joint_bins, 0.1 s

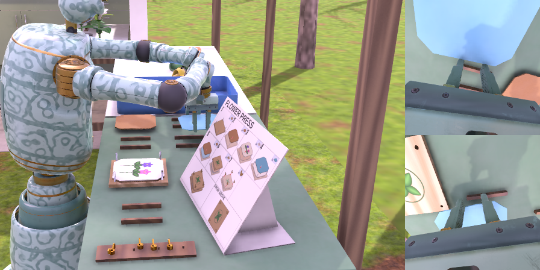R joints 98 39 -86 101 122 -111 14, 527 -174 84, 2 0 -100, -99 10 -2, 33. L joints 96 8 -82 77 120 -118 12, 546 4 83, 1 1 -100, -100 9 0, 34. Torso joints 229. Base. Camera 36 -1819 735, 27 89 -37, 96 -28 2

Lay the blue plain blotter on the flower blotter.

127 143 129 144 126 129 125 77 131 120 124 132 130 130 143 77 128 128 128 128
